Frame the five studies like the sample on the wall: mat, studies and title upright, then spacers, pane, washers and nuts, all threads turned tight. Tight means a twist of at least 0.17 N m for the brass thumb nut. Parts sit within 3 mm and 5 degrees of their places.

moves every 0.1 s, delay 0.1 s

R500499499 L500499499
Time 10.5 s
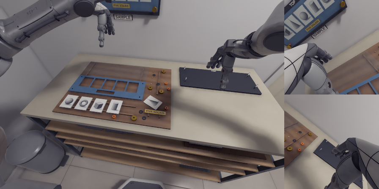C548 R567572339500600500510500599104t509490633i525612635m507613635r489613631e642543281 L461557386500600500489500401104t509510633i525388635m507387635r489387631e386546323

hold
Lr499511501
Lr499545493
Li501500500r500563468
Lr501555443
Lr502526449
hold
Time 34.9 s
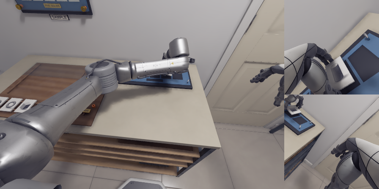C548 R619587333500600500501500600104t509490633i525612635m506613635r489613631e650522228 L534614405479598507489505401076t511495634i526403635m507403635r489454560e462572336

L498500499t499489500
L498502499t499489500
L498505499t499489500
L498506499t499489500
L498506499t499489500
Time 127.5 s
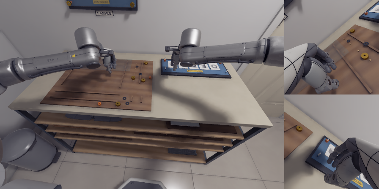C548 R543607401500600500510500600026t515530634i526572635m507571635r489543571e607537316 L453603390500600501482501402026t515470634i526429635m507428635r489457571e375559313

R447499491e464502517 L475497486
R449503491e462502516 L487498492
R452507492
R465512494
R481514496
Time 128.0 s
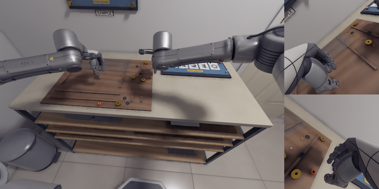C548 R516608396501600500510500600026t515530634i526572635m507571635r489543571e589538324 L441602384500600501480501402026t515470634i526429635m507428635r489457571e366554302

R495511498
R500504498
hold
hold
hold
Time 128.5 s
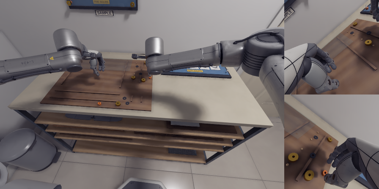C548 R510613395500600500510500600026t515530634i526572635m507571635r489543571e584542326 L441602383500600500480500402026t515470634i526429635m507428635r489457571e366554303

hold
hold
R502499499 L502499499
R503499499
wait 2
R500500499
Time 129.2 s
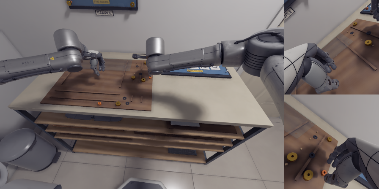C548 R511613396500600500510500600026t515530634i526572635m507571635r489543571e585542325 L442602384500600500480500402026t515470634i526429635m507428635r489457571e366554303

R501505499
R502511499
R502516499
R501518499t500502500m500499500
R501514499t501505500i500496500m500495500e496507501
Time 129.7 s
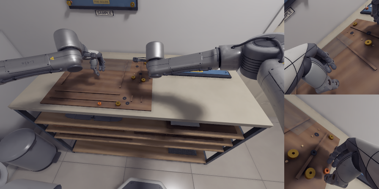C548 R511618396500600500510500600026t515530634i526572635m507571635r489543571e585545326 L442602384500600500480500402026t515470634i526429635m507428635r489457571e366554303

R501507499t501505500i500493500m500492500e496504502
R500502499t501505500i500490500m500495500
Rt501505500i500496500m500495500
Ri500496500m500497500
Rt500502499i500499500m500498500
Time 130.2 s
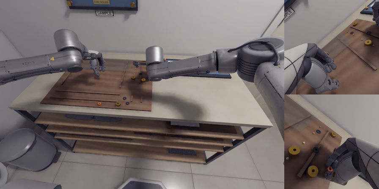C548 R511622396500600500510500600011t516537634i526564635m507564635r489543571e584548326 L442602383500600500480500402026t515470634i526429635m507428635r489457571e366555303

Rt500505498i499498499m500498498r500501498
Rt500505498r500500497
R501497499t500505499i500498500m500497499r500500497 L501498498500501500500
R501491499t500504499r500500497 L501499496500503500500
R503482499r500500497 L501499493500506500500
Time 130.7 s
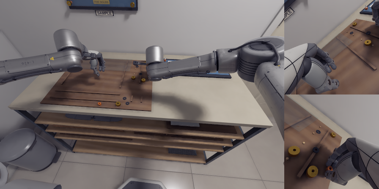C548 R511621396500600500510500600009t516538634i526563635m507563635r489543568e584547326 L442602383500600500479500402026t515470634i526429635m507428635r489457571e366555303

R511470499t500504499i499497499r500501497 L501500489500511500500
R522463500e519476493 L502500485500516500500
R538472501e528479489 L502501482500518500500
R549484503 L502501481500519500500
R555494503 L502501482500520500500
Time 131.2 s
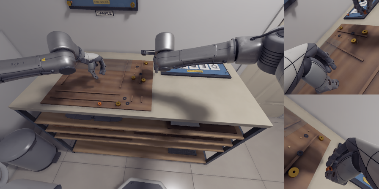C548 R523608397500600500510499600009t516537634i525562635m507563635r489545565e593538323 L442603377500600500455500411026t515470634i526429635m507428635r489457571e362552298

R556498503 L502501482500519500500
R556499503e532498482 L502501481500519500500
R555499503e530496481 L502501481499519500500
R555499503t500506499r500501499e528498481 L501501482499519500500
R556500503t500506498m500497499e526499481 L502501482500519500500
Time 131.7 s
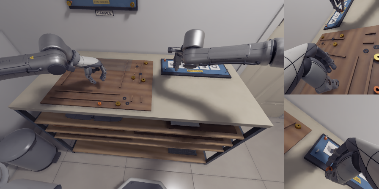C548 R552607399500600500510500600009t516537634i525562635m507563635r489545565e611536313 L443604367500600500426500432026t515470634i526429635m507428635r489457571e358547292

R556500503t500507498r500501498e524500481 L502502482500520500500
R556499503500501500500t500507498i500497499e521500482 L502501482499520500500
R556499503t500506498m500496498e519498482 L502501482499519500500
R555499503t500506498r500500499 L502501482499519500500
R555499503t500506498 L502501482500519500500
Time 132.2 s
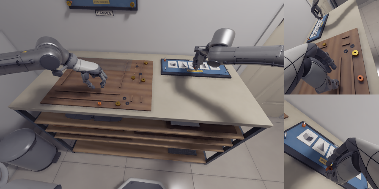C548 R581607401500600500510500599009t516538634i526562635m507563635r489546562e624535302 L444605358500600500407500462026t515470634i526429635m507428635r489457571e357543290

R555499503t500506499 L502501482500519500500
R555499502t500506499 L501501482499519500500
R555498502t500506499m499497499e507498491 L501502482499520500500e502501507
R554499503t500507498 L501505482499519500500
R555498503t500507498 L501509483500518500500
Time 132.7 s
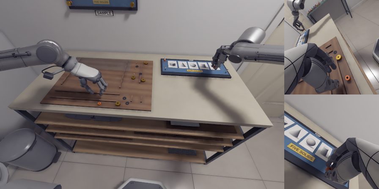C548 R611607403500600500510500599009t516538634i526562635m507563635r489546562e632535294 L444606349500600501400500497026t515470634i526429635m507428635r489457571e357544290

R553499503t500506498 L501515488500512500500
R550499503t500506498 L501516494499506500500
R538499501t500506498 L500511498
R524499500t500506498
R511499500t499506499
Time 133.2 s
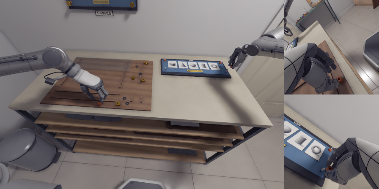C548 R635607405500600500510500599008t516538634i526562635m506563635r489546562e633537292 L445613345501600500401501513026t515470634i526429635m507428635r489457571e358547292

Rt499505499
R499499499t499504499i499498499m500498499r500500501
Rt499504498
Rt499504498r500499502 L500499499
Rt499504499
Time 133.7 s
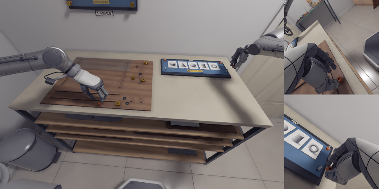C548 R637607405500600500510500599009t516537634i525562635m506563635r489546563e633538293 L445613345500600500401501512026t515470634i526429635m507428635r489457571e358547292

R499498499t499504499 L499499499
R498498499t499504499e497499503
Rt499505499e497499503
Rt499505499
Rt499505499
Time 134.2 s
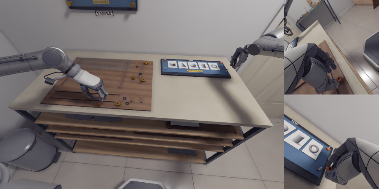C548 R637607405500600500510500599009t516537634i525562635m506562635r489545564e633537293 L444613345500600500401501512026t515470634i526429635m507428635r489457571e358547292

Rt499505499
Rt499504499 L500503499
Rt499504499i500498500 L499508500501501501500
Rt499505499 L499514500
Rt499505499 L499518500
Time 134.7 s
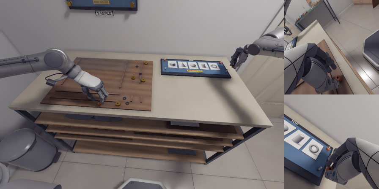C548 R637607405500600500510500599009t516537634i526563635m506563635r489545564e633537293 L444615345500600500401500513026t515470634i526429635m507428635r489457571e358548292

Rt499504498 L499516499t501496500i500503500m500503500
Rt498504498 L500510499t501495500i500507500m500506500
Rt498504498 L500505499t501495500i500505500m500509500
Rt498504499 Lt501495500i500505500m500505500
Rt498504499 Lt501496500i500505500m500504500
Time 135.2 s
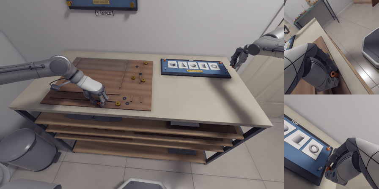C548 R637607405500600500510500599009t516537634i526562635m506563635r489545564e633537293 L444622345500600500401499513015t516466634i526434635m507435635r489457571e358552293

Rt498504499 Lt501495500i500504500m500502500
Rt498504499 Lt501495498i499502499m500503499r500500499
Rt498504499 Lt501491498i499503499m500504499r500500497
Rt498504499
Rt498505499 Lt501492498r500500497
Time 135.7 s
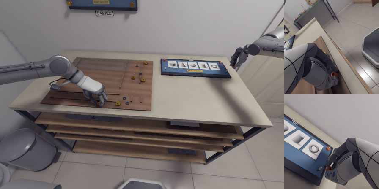C548 R637607405500600500510500599009t516537634i526562635m506563635r489545564e633537293 L444622345499600500401499513009t516464634i525438635m507438635r489457569e358552293

R499499499t498505499 L500499498t501492498i500504499m499503499r500500497
R495500501500502500500t498504499 L500492498t500492498r500500497
R491500504500505500500t498504499 L502482500500499500500t500493498r500500497
R490503505500505500500t498504499 L510469507500496500500t500494499m500503499r500499497
R492506504500504500500t498504499 L519463514500491500500t500495499
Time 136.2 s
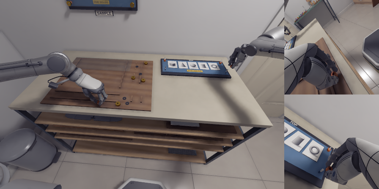C548 R634607407500600500515500599009t516537634i526562635m506563635r489545564e632537294 L445617346499600500401499512008t516462634i526438636m506439635r489456565e358550292

R496505501t498504499 L531473523500486500500t500495499r500498499
Rt498505499 L540486529500483500500t500495498i499502499m500502499r500499500e522506532
Rt498505499 L544495532500481500500t500496499m500501500r500500501
Rt498505499 L545498533501480500500t500497499i499501500r500501502
Rt498504499 L545499533502480499500t500496499i499503499r500501503
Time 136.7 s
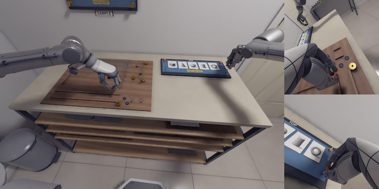C548 R633610407500600500517500598009t516537635i526562635m506563635r489545564e631538295 L463607360499600499401499484009t516463635i526437635m507439635r489455564e367550305

Rt498504499 L545499532502480499500t500495499m500502499r500500502
Rt498504498r500500501 L544500532501480500500t499496499
Rt498504498m500499500 L545500533501480500500t499496499i500502499
Rt498504499 L545500533501480500500t499496498
Rt498504499 L545500533502480500500t499496498
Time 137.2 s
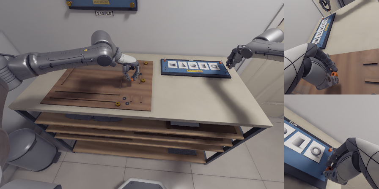C548 R633609407500600500517500598009t516537634i526562635m506563635r489545565e631538295 L487607378499600499414498450009t516463635i526438635m507439635r489455566e386558322

Rt498505499m500498499 L544500532502480500500t499495499i499503499
Rt498505499i499497499m500497499 L544500532502480500500t499493499i499504499m500503499r500500499
Rt498505499 L544500533502480500500t499493498r500500498
Rt498505498 L544500532501480500500t499493498r500499497
Rt498505498 L544500532501480500500t499494498i499503499e563501514
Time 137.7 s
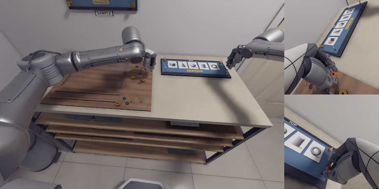C548 R633610407500600500517500598009t516537635i525562635m506562635r489545565e631538295 L511607396499600499437498422008t516463634i526438635m507439635r489455565e413564335

Rt498505498 L544500532502480500500t499495499e567498511
Rt498505499 L543501532502481500500t499495499
Rt498505499 L540502530502482500500t499495499
Rt498505499 L529504522502486500500t499495498m500502499r500500501
Rt498505498 L517506513502491500500t498495499i500502500r500501501
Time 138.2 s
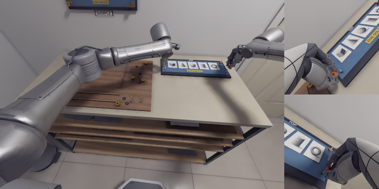C548 R632610407500600500517500598009t516537634i525562635m506562635r489545565e631538295 L533608413500600498467498406008t516463635i525438635m507440635r489454563e447562340

Rt498505498 L506504505t499496499m500501499
R498498499t498505498 L500501501t498495499i500503499m500502499r500501501
Rt498505499 Lt499496499i499502499
Rt498505499 Lt499496499m500501499r500500501
Rt498505499 Lt499497499r500500502
